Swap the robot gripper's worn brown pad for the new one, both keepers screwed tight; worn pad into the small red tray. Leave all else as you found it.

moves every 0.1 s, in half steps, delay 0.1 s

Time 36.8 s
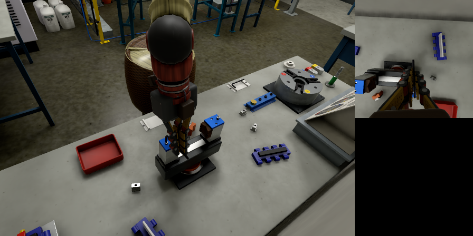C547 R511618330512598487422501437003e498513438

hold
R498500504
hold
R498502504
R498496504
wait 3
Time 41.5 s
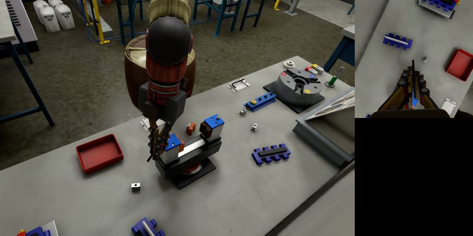C547 R497619329492598484416502554003e498513438

R473506536502586501500
R478506540502582501500
R485506535504566500500
R491506529504546500500
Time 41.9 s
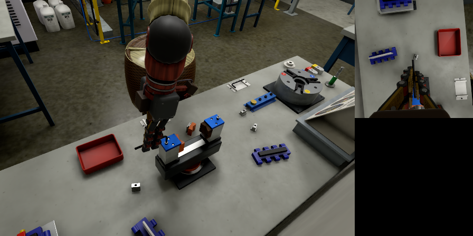C547 R492619334485598490455503589003e498512440

R495506526504536500500
R495506526503534499500
R497506527503534499500
R497506527503532499500
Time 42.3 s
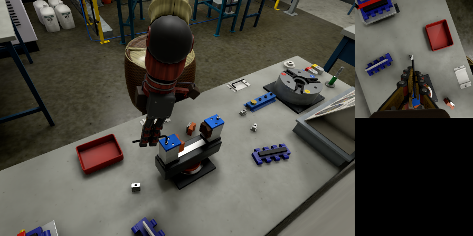C547 R491619337483598494478502597003e498512440

R499506528504532500500
R499506528504532500500
R500506529503532499500
R502506529503532497500
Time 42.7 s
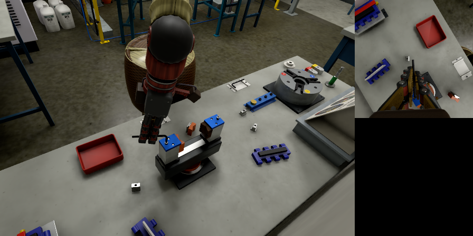C547 R491619339482598497496503600003e498512441

R502506529503532497500
R504506530505534498500
R505506533505538498500
R507506534503540497500
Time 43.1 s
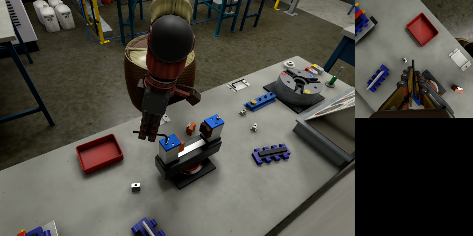C547 R491619342482598500514502599003e498512441

R507506529503530497500
hold
hold
hold
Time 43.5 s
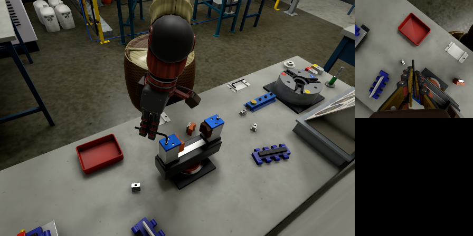C547 R491619343482598502527503596003e498512441

R503506512503498497500
R502506505503490497500
R500508500503484497500
R500508496503480499500
R500508496
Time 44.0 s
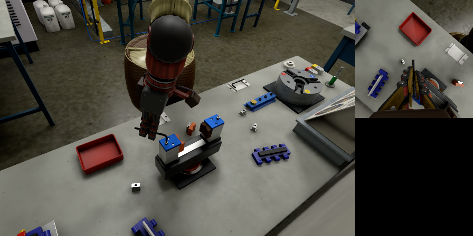C547 R491619343484599502521501598003e498512440

R501508498502494501510
hold
hold
R503508503
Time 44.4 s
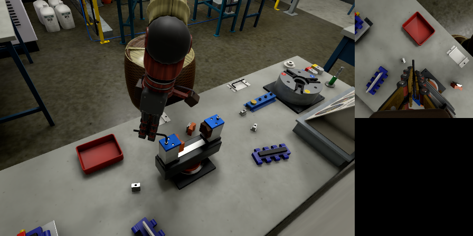C547 R491619342484599502516501599003e498513439

hold
hold
hold
hold
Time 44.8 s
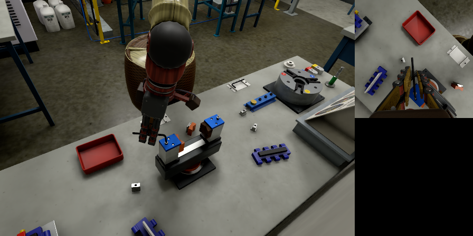C547 R492621342483599502516500599016e498513438

R498492504500498500540
R499476502
R503458503500496500500
R521446512499488497500
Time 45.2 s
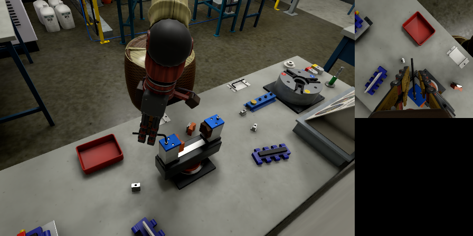C547 R491619342483599503515500599026e498513439

R546446525502478495500
R577462539503470493500
R599484549504464491500
R612498554505460489500
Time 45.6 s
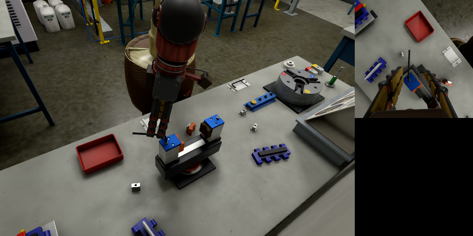C547 R500610346486599501502499600056e500509445

R614498553503458488500
R612496552503458488500
R610498553503460488500
R601508549502460490500
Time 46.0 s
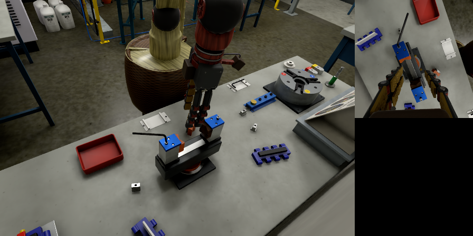C547 R523610356492600500473498596056e506505453

R584520542500462489500
R552530525500470491500
R523534512501480492500
R505524504
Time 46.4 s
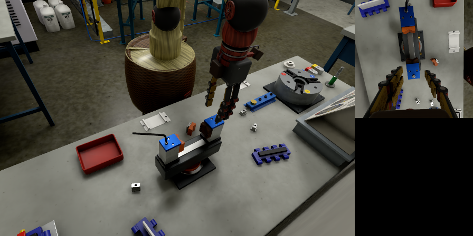C547 R540613364498600499449500586056e510504457

R499508502499496497500
hold
hold
hold
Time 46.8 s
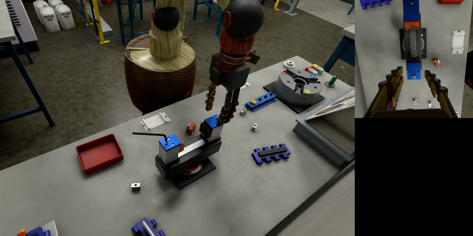C547 R540617364500600499445501584056e510505456

R499512502502502501500
R499526502
R499534502
R501526503
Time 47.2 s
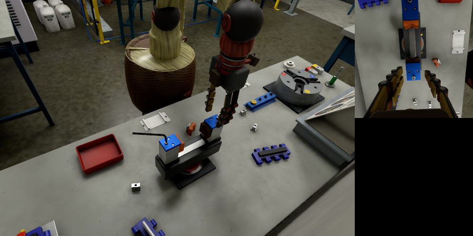C547 R541621364500600500446500584056e511506454

R500512504
hold
R498496504
R498496504500500500474
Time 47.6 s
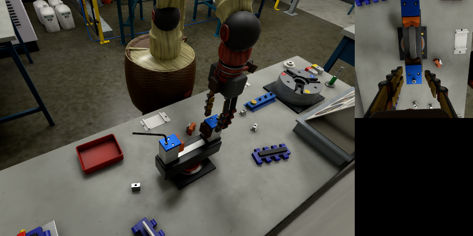C547 R541624364500600500446500584056e511507453

hold
R501496503
hold
hold
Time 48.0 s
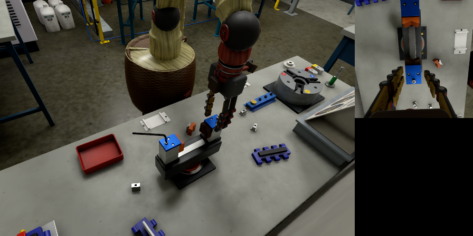C547 R541624364500600500446499584047e511507453

hold
hold
hold
hold
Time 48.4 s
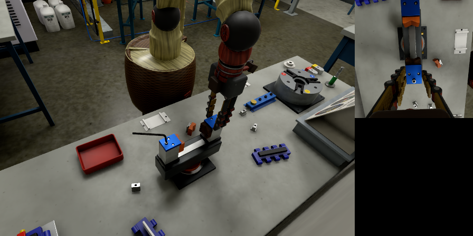C547 R541624364500600500446500584039e511507453

hold
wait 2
R498494504
R498490504
R498486504
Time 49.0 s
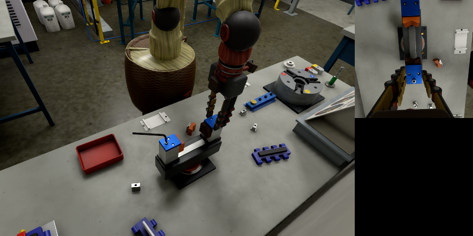C547 R541624364500600500446500584039e511507453

R498484504
R498486504
hold
hold
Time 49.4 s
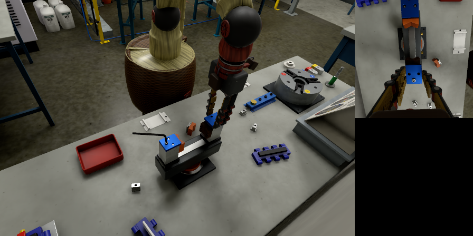C547 R540621364500600500446500584039e511506454

hold
R503478503
R506460511
R522460538
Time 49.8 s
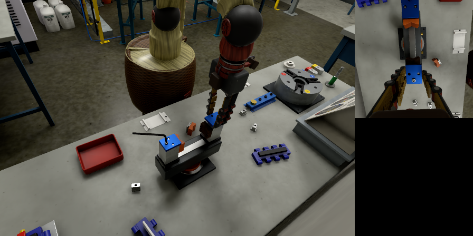C547 R541618364500600500446500584039e510505456

R538478572
R553502592
R556526595
R544564574
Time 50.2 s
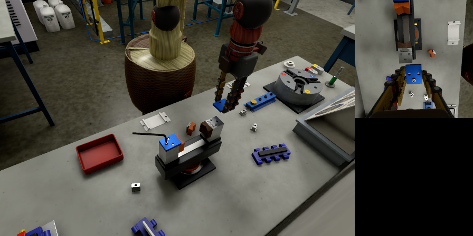C547 R551618381499600500446500584039e512502466

R528594550
R516614529
R510620522
R507618518
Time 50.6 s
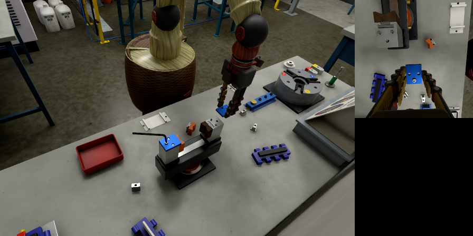C547 R555637387499600501446499584039e515504463

R505612518e536536444
R504602515
R503588508
R500568504
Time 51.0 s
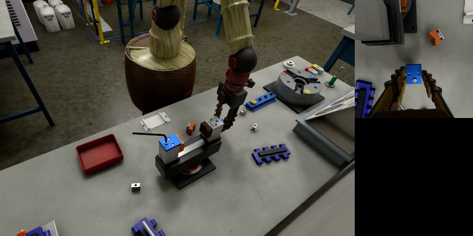C547 R557662391499600501446499584039e523513451

R499546502
R499522502
hold
hold
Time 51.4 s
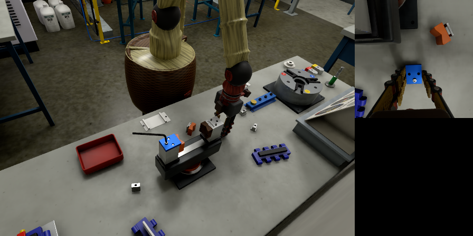C547 R557668391500600501446499584039e525517447

hold
hold
R499498502
R499502502
R499506502
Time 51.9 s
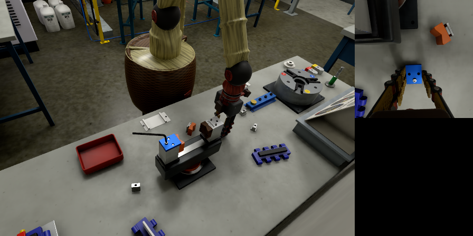C547 R557668391500600500446500584039e525517447

R499508502
R499510502
R498510504
R499496502
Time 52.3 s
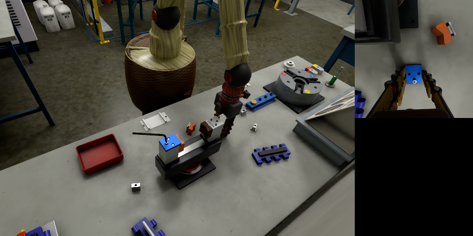C547 R557670391500600500446500584039e526518446

hold
R499496502
hold
hold
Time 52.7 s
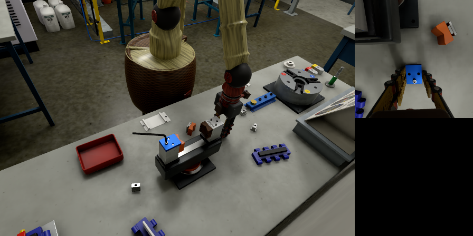C547 R557670390500600501446499584039e526518446

hold
R499496502500500500510
R499496502500500500509
hold
hold
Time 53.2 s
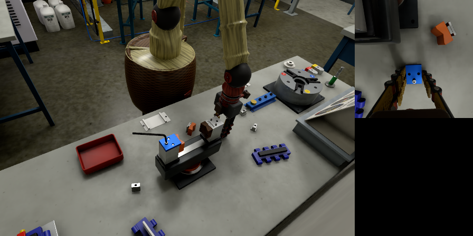C547 R557670391500600501446499584039e526518446

hold
hold
R499494502500500500507
R499474502
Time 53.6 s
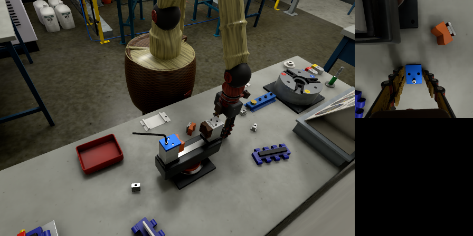C547 R557670391500600501446499584048e525517446

R497446501
R495410496
R491388491
R489370486
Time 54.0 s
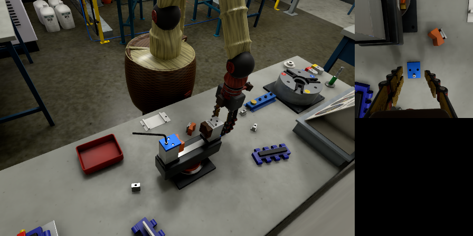C547 R556658390500600500446500584055e522513451

R485366485
R482366477500500500500
R475374467
R456394445
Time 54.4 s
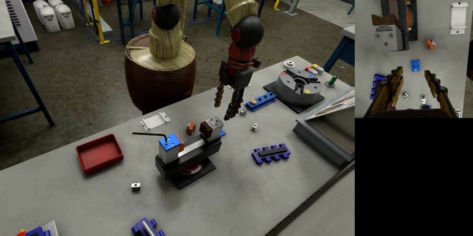C547 R553631386501600500446501584055e515504463

R438422422
R424460405
R422492400
R433528415
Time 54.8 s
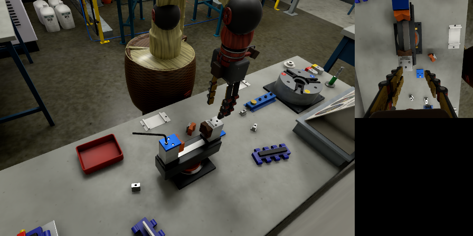C547 R541618370501600500446500584055e510502461

R450554440
R471560472
R489546491497500501474
R497524501
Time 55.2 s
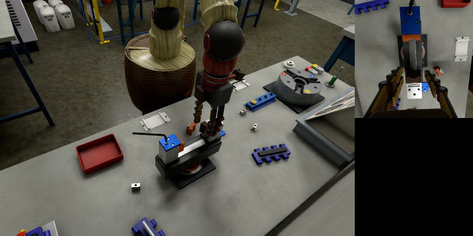C547 R532628359501600501446499584055e509508448

R498508504
hold
hold
hold
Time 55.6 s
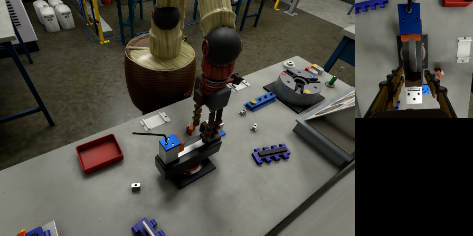C547 R532631359500600500446500584052e509509447

hold
hold
hold
hold
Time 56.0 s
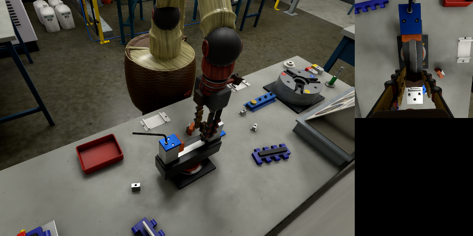C547 R532631358500600500446500584039e509509447

hold
hold
R500476504500496500500
R500456504500494500500
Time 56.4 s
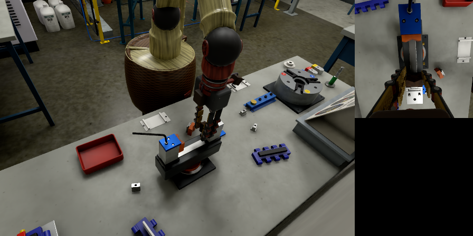C547 R532631358500600500446500584039e509509447

R500436504500490500500
R498432504502490501500
R498432504502490501500
R498430505502486501500
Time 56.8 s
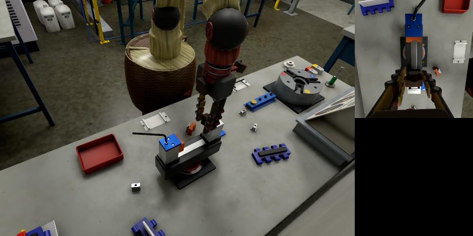C547 R532620358500600500442500581039e508507451

R497428503501488498500
R487436501501488498500
R450456499500482500500
R408478500500476500500
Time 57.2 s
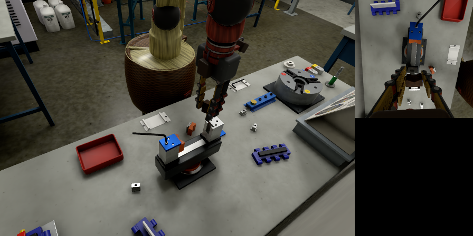C547 R528606358500600500433500574039e505503456

R376492504500472500500
R365494503500470500500
R363496502499470502500
R366500501501470503500
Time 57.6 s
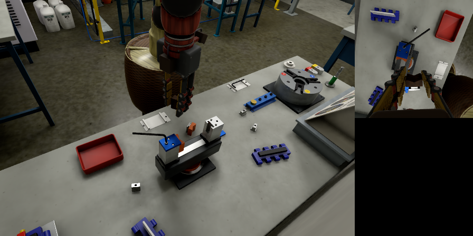C547 R505605358502600500420501560039e499502458

R368510502501468503500
R370526501499468502500
R380552503498466504500
R394576503498466504500
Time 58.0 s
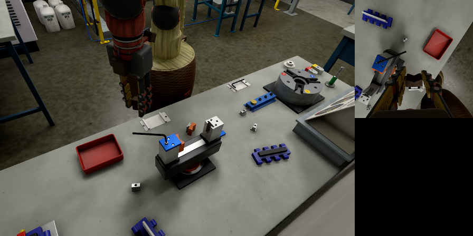C547 R475611358502600501408501539039e488504455

R411598504499466502500
R422608502499468502500
R429612503499470502500
R430612504499470502500
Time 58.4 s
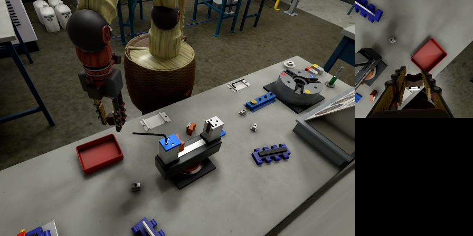C547 R460629358501600501402501519039e482509448

R435606504499472502500
R442594503497474501500
R457570503497480501500
R472546503497488501500
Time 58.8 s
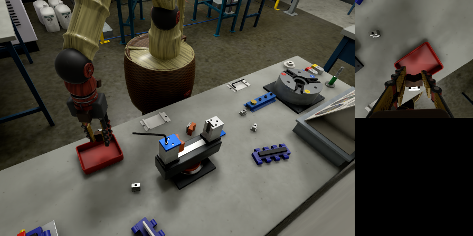C547 R446652358501600501400501499039e473519437

R488520503499494502500
hold
R499496502499500502500
hold
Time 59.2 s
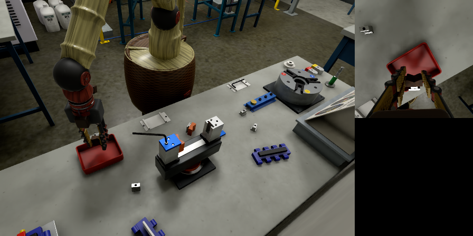C547 R445655358500600501400500496039e472520436

hold
R500512496
R500526491
R500538491
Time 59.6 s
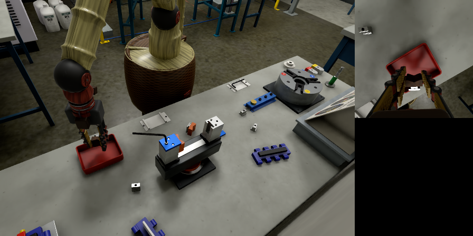C547 R445656358500600501400500496039e472521436

R501538494
R500532500
R501524503498500499511
R499512502
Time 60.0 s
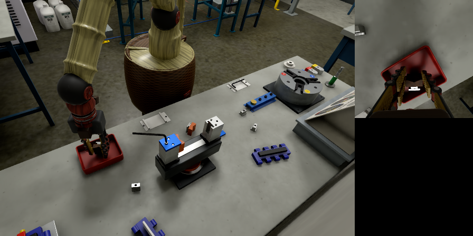C547 R445665356500600501400500496039e470526431

hold
hold
hold
hold
